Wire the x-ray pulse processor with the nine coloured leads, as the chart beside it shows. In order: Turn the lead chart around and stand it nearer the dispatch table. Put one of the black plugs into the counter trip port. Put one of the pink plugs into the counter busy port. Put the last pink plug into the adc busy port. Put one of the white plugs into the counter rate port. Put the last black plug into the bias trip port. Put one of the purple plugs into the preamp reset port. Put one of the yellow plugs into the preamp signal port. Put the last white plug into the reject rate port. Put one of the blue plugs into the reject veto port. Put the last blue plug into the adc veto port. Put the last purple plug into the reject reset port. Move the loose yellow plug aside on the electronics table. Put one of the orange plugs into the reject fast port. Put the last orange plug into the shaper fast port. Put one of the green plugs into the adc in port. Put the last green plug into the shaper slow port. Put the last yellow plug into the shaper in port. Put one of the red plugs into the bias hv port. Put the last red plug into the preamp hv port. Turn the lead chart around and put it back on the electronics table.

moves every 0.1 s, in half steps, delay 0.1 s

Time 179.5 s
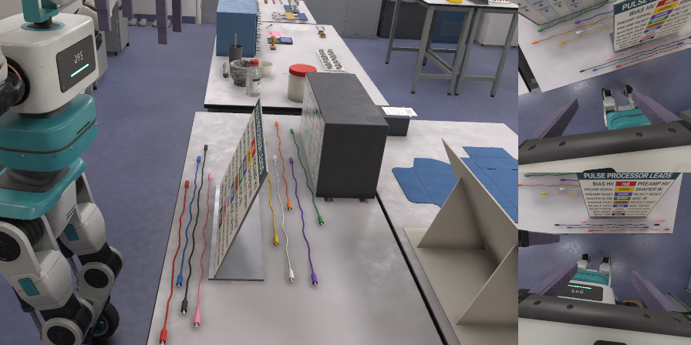C529 R427567527500600500491500400128e386529471 L446587581500600500491500400128e411538645

L500500502 B563501525
B561501524
B556501523
B550501520
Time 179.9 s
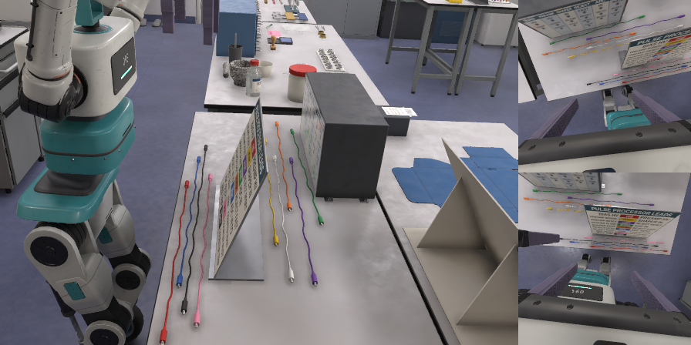C529 R457567531500600500499500400128e421529472 L472587586500600500498500400128e432538647

B542501516
B532501513
B521500509
B510500504
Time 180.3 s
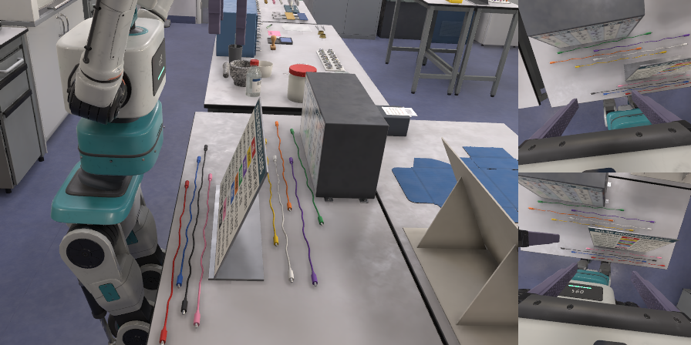C529 R478568535500600500504500400128e445529474 L490587591500600500504500400128e446538650

hold
hold
hold
hold
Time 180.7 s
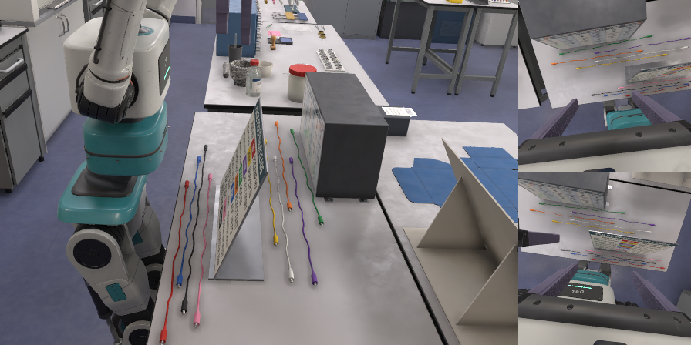C529 R480567536500600500505500400128e447529475 L491587592500600500504500400128e448538651

hold
hold
hold
E499504
E497524
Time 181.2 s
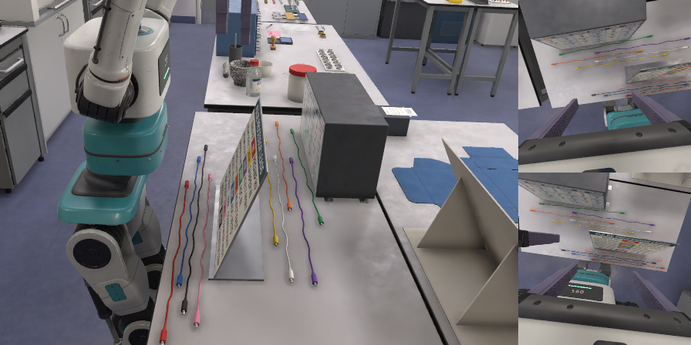C529 R480567536500600500505500400128e447529475 L491587592500600500504500400128e448538651

E494552
E491575
E490580
E492562
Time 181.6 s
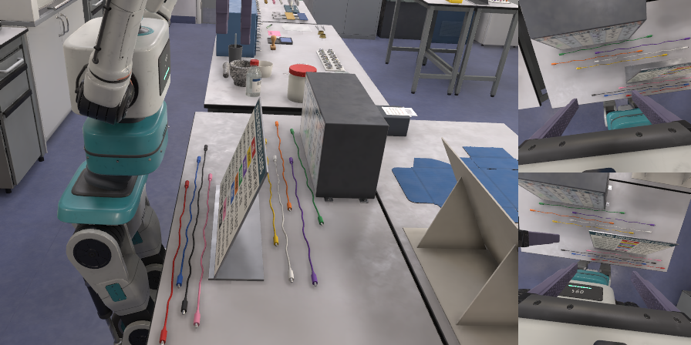C529 R480567536500600500505500400128e448529475 L492587592500600500504500400128e448538651

hold
hold
hold
hold
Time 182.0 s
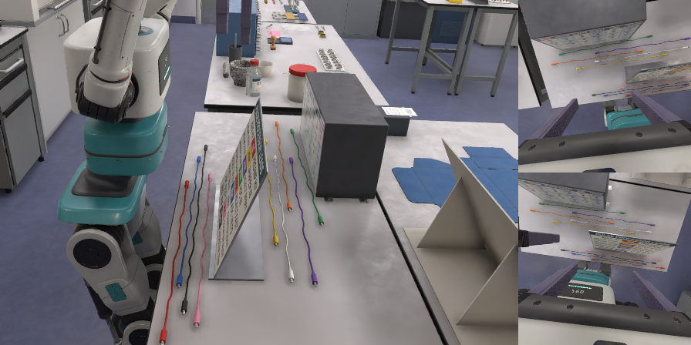C529 R480567536500600500505500400128e448529475 L492587592500600500504500400128e448538651

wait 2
R502502498500502500460 L500500500500500500460
R508512490498514502460 L500500500500500500460
R517524481494526506460 L500500500500500500460
R527534471492538508500
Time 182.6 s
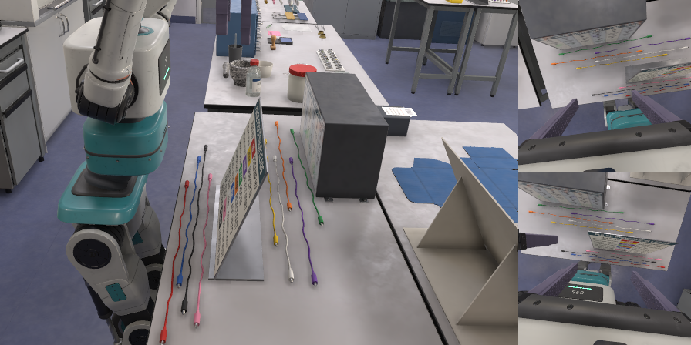C529 R481568535499600500500500400128e448529474 L491587592500600500504500400128e448538651

R534540463490548510460e508504498 L500500500500500500460
R536544459491552512461e520512491 L500500500500500500460
R536546461491554512500e533520483 L500500500500500500460
R536546459493554512500 L502500500500500500472
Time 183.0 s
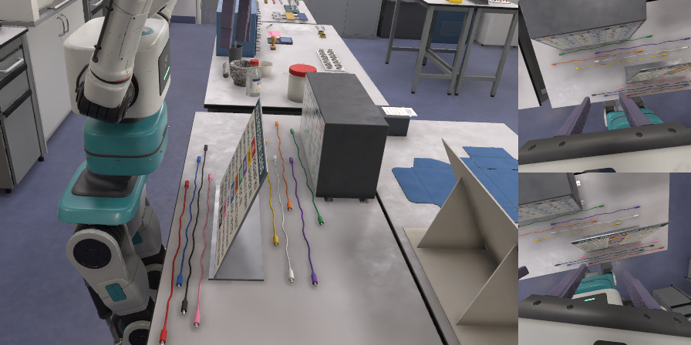C529 R488577528491599495467492406088e451531473 L491587592500600500504500400058e448538651

R536546461493552514500
R534544461495552514500e533528477
R536544461497554514500e531532471
R536546461499554514500 L500500498
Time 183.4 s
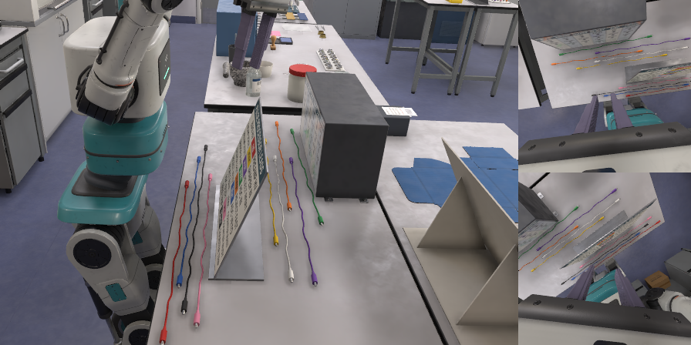C529 R495587519478597496433482428049e458536469 L492587592500600500504500400030e448538651

R536546461499552512500e523532467
R534544461501552512500e524538461
R534544461503554514500e520538461
R534542465503550512500e516542459
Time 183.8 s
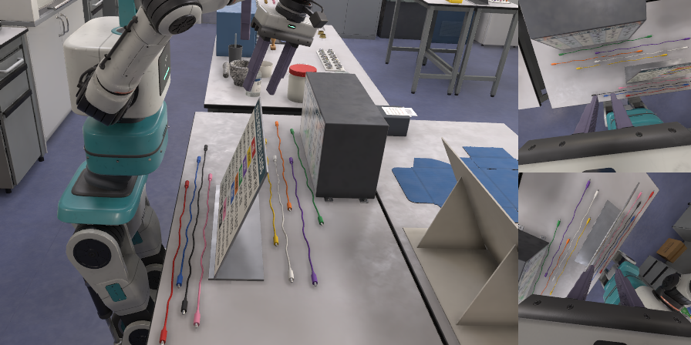C529 R503597510468595508412474460049e464544461 L492587592500600500504500400030e448538651

R527542469504544510500e512542458
R515542481504534508500e506538460
R506538490502522504500e503532466
R500522498e501518482
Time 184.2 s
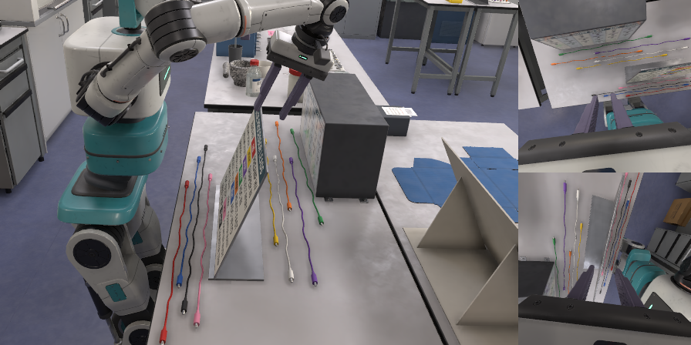C529 R509607504465591522406466491049e467553453 L492587592500600500504500400030e448538651

R500506500500502500500
hold
R500500500
R498504500
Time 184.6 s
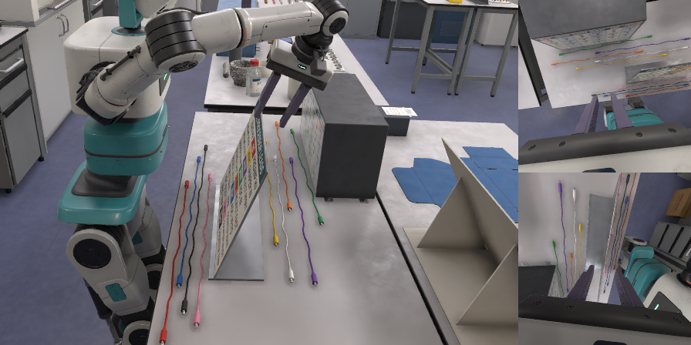C529 R509610504465591524406465495049e467555450 L492587592500600500504500400030e448538651

R490526506
R481548513
R477562517e501528476
R475568517e503534474
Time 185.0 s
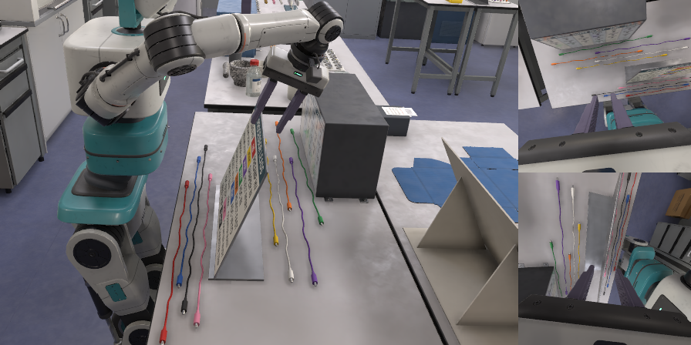C529 R507615505465591524406466495049e467557448 L492587592500600500504500400030e448538651

R477560515
R481544513
R490524508e502516490
hold
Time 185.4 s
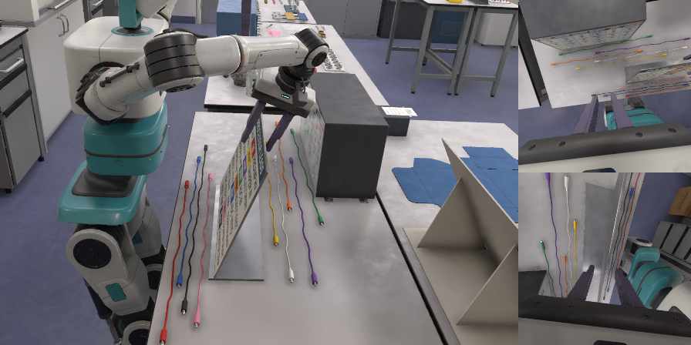C529 R502628508465591524406466495049e468563444 L492587592500600500504500400030e448538651

hold
R500500500500500500460
R500500500500500500460
R500500500500500500460
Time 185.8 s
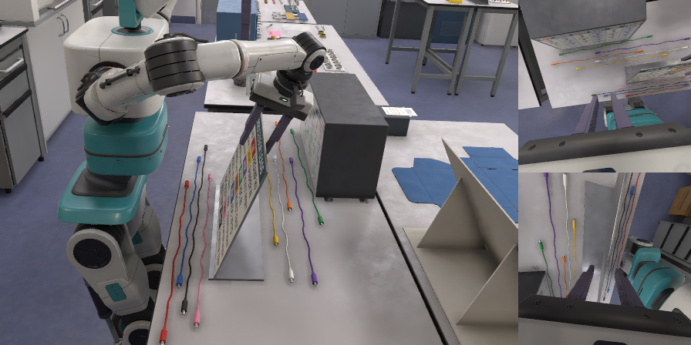C529 R502629509465591524406466495049e468564444 L492587592500600500504500400030e448538651

hold
R500500500500500500467
hold
hold
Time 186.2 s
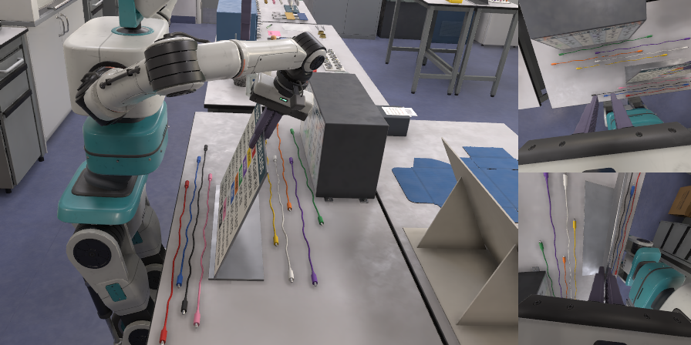C529 R502629509466591524406466495004e468564444 L492587592500600500504500400030e448538651

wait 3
R500476500
R502456498500500500500
R510444494502510500500
R519444487502522502500
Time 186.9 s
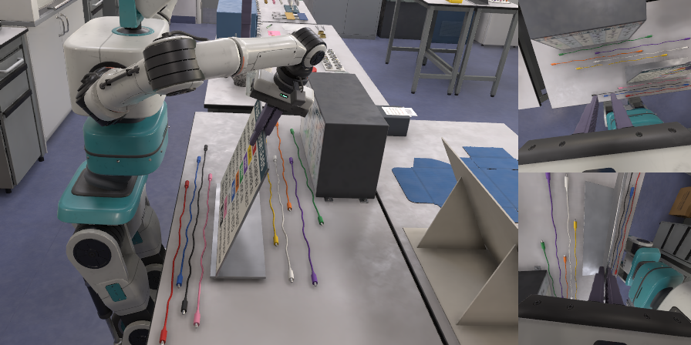C529 R502626508467591523406467495004e467563444 L492587592500600500504500400030e448538651

R529462479502530504500
R533482475500534502500
R533494475500536502500
R533492475502534504500
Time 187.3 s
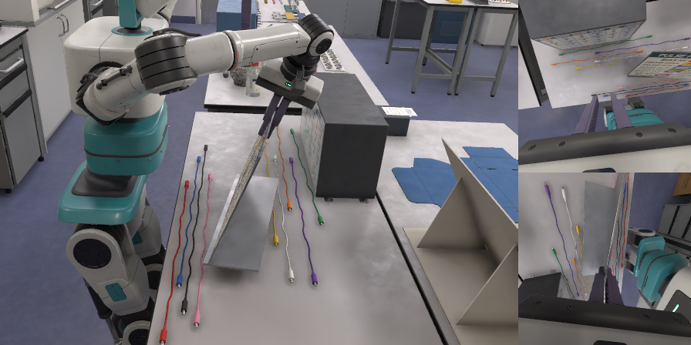C529 R508619504473591531407467516004e464563441 L492587592500600500504500400030e448538651

R533492475502534504500e497518486
R533492475502534504500e495518486
R533492475502534504500
R533492475502534504500e495516488
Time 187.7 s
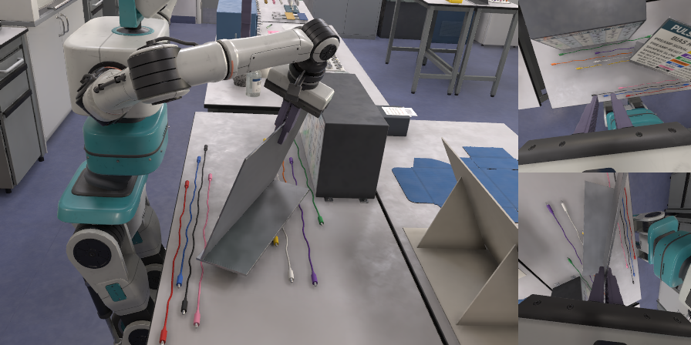C529 R516619498482591537415467541004e462566438 L492587592500600500504500400030e448538651

R533492475502534502500
R533492475504534502500
R531492475504534504500
R531492475502534504500
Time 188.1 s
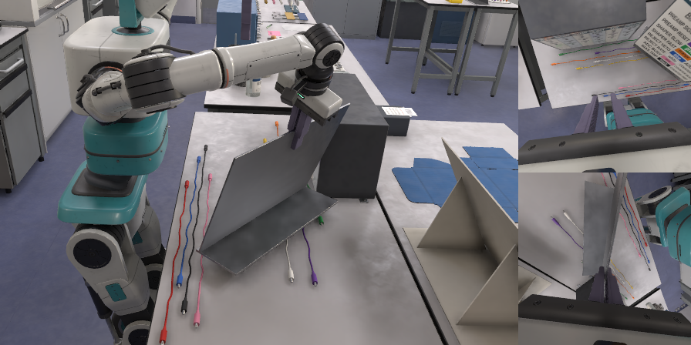C529 R524619493492591541429466562004e460568435 L492587592500600500504500400030e448538651

R533492475502534502500e492512492
R533490475502536500500e491518488
R533490475504536500500e492510492
R531490477504534502500e492502496
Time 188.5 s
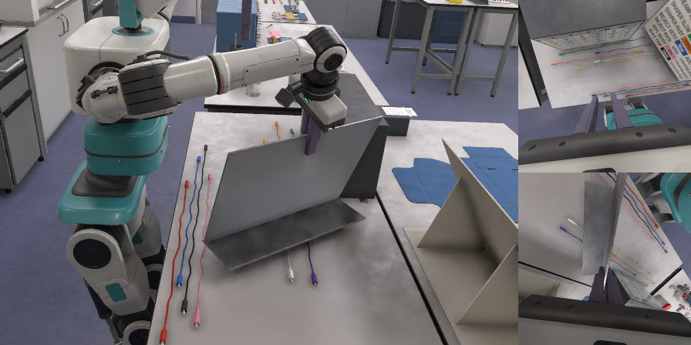C529 R532619487504591541450466580004e459571433 L492587592500600500504500400030e448538651

R531490479504532502500e494500498
R529492481504534502500e494498498
R527492485504534502500e494500498
R524490489504534500500e498506496
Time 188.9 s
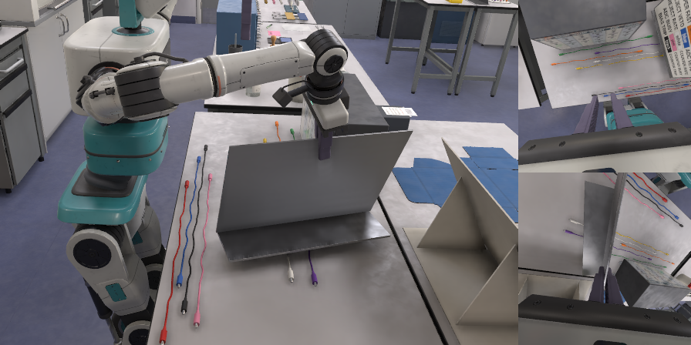C529 R539619482515591539474466590004e458570433 L492587592500600500504500400030e448538651

R522490493502534500500e498506496
R522490497504534500500
R520492499506532502500
R520490499506532500500
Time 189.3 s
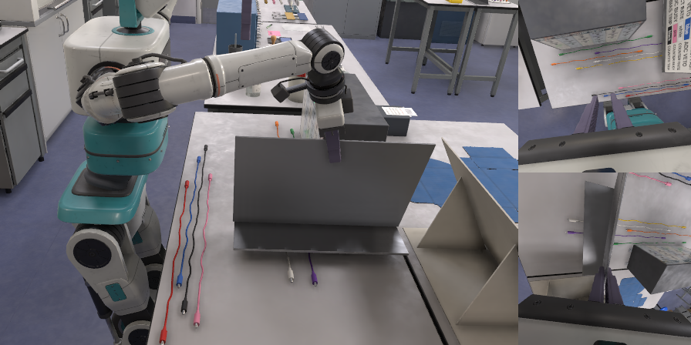C529 R545619480526591532500466594004e458571432 L492587592500600500504500400030e448538651

R518490499502534498500
R518490499502534498500e504498504
R518488501504534500500e510500506
R520490501506534500500
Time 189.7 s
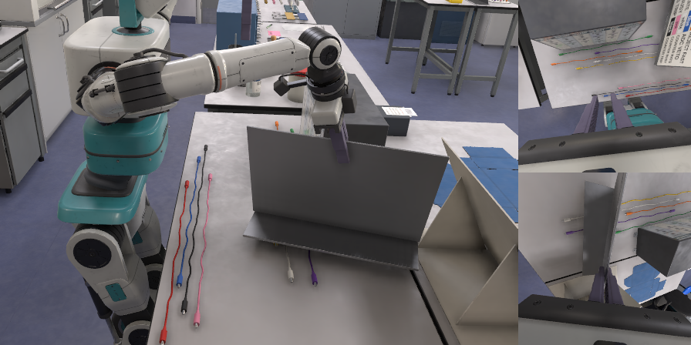C529 R550619479534591524526467591004e458569434 L492587592500600500504500400030e448538651

R520490499504532498500
R518490499504532498500
R518490499504534498500
R520490501504534498500e517494515
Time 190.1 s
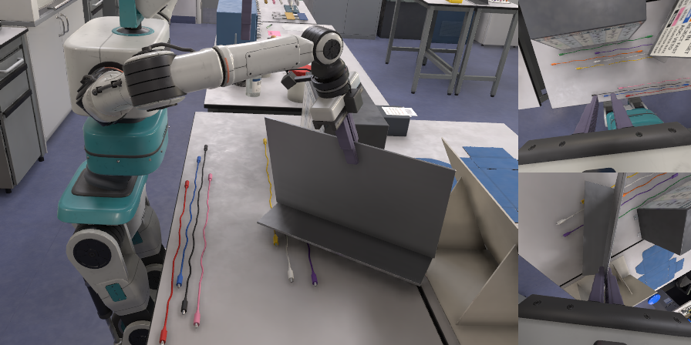C529 R555619479539591515550466580004e461567437 L492587592500600500504500400030e448538651

R520490499502534496500e521496517
R518490499502534496500
R518490499504534496500
R520490501504532498500
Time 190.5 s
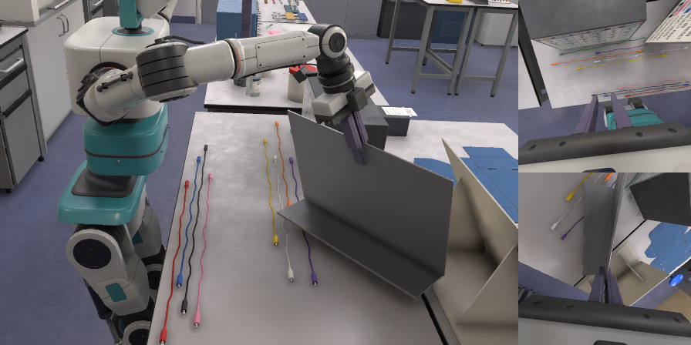C529 R560619478541591503570466563004e465565441 L492587592500600500504500400030e448538651

R520490501502532498500
R520488499500534496500
R520488499500536494500e531498529
R520490499500534494500e535502532
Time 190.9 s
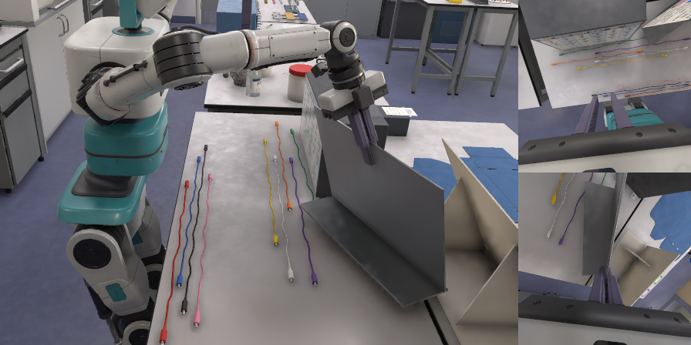C529 R565619478540591492585466541004e471562449 L492587592500600500504500400030e448538650

R520492499502532494500
R520490499502530494500
R516496499500528496500
R512508501500522496500
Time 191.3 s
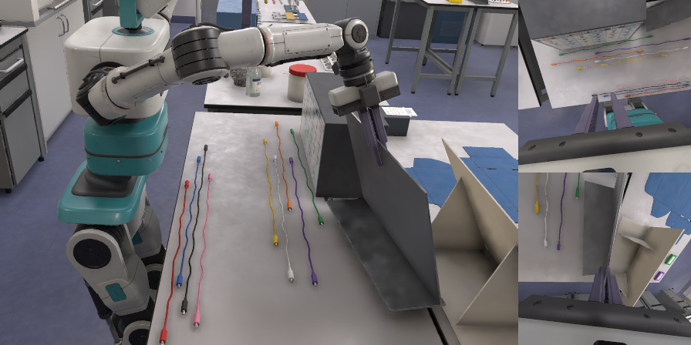C529 R570620477537591481593466516004e477562456 L492587592500600500504500400030e448538651

R508520500500512496500
R502526500500504496500
R498524500
R498518502500502496500
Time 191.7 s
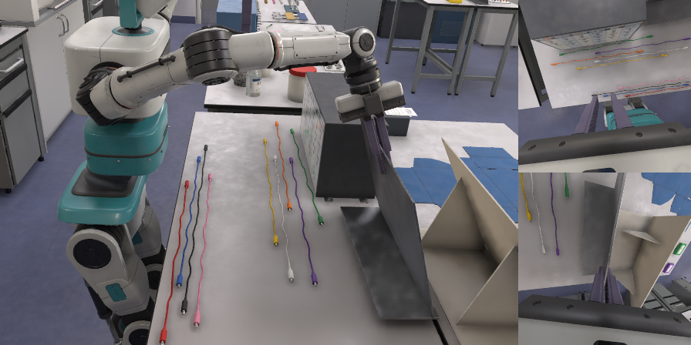C529 R572625477535591477594466506004e481564460 L492587592500600500504500400030e448538651

R498506502
hold
hold
hold
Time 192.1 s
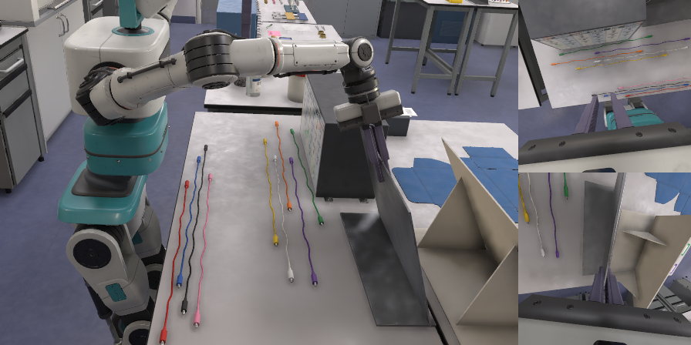C529 R572629477534591476594466505004e481565459 L492587592500600500504500400030e448538651

R500498502498502500536
hold
hold
hold
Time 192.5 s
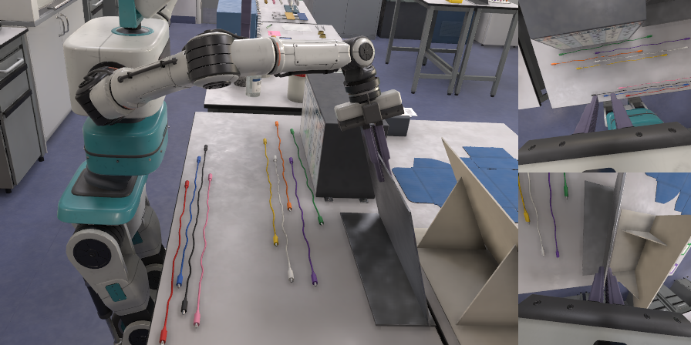C529 R572629477534591476594466504016e482565460 L492587592500600500504500400030e448538651

hold
R500504498
R496492502
R488470507
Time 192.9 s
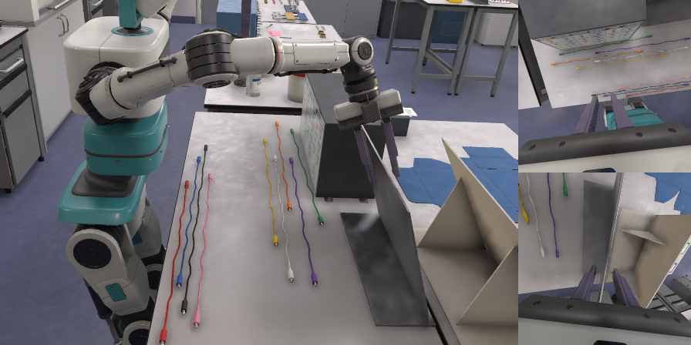C529 R572629477534591475594466504040e481565460 L492587592500600500504500400030e448538651

R479448515
R475436517
R473432519
R473432519
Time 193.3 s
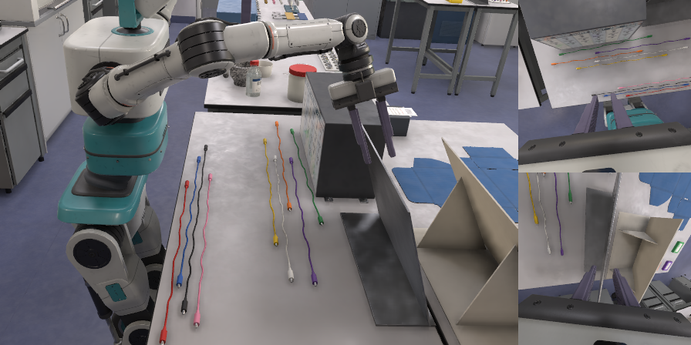C529 R567617480535591475594465504040e479561460 L492587592500600500504500400030e448538651

R477440515
R482454511
R488470509
R496488504
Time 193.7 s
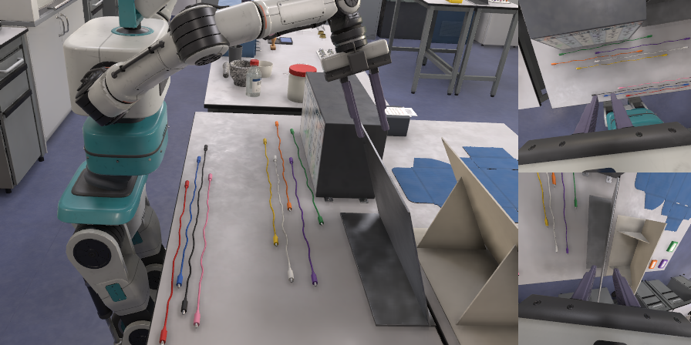C529 R562605484534591476594465504040e476555461 L492587592500600500504500400030e448538651

hold
hold
hold
R496502498500484500479
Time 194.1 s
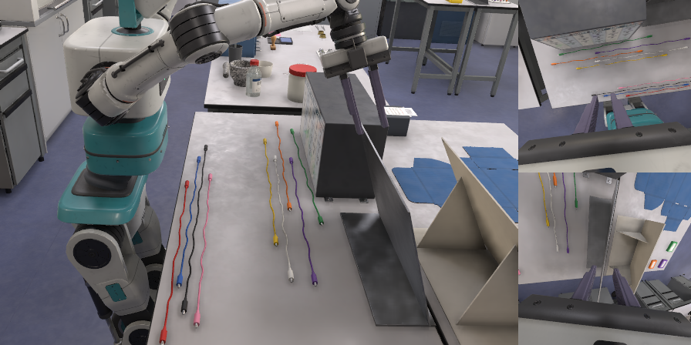C529 R562604484534591475594466504040e476555462 L492587592500600500504500400030e448538651

R494504498502468502500
R490506496502454502500e474510453
R488508493502446502500e470514447
R488508493502442502500
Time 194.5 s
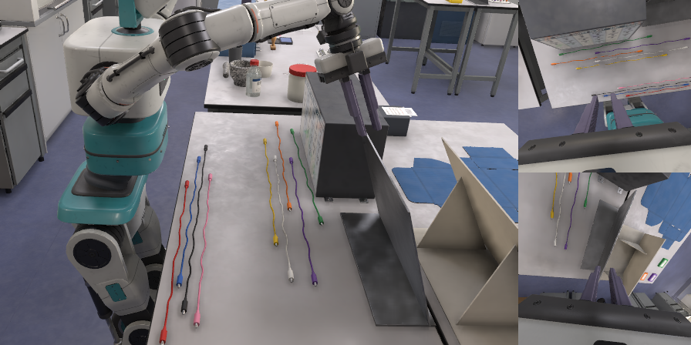C529 R561605483539591486590467529019e472556455 L492587592500600500504500400030e448538651

R488508495502440502500
R486510495502440502500
R486510495502440504500
R488508493500440504500
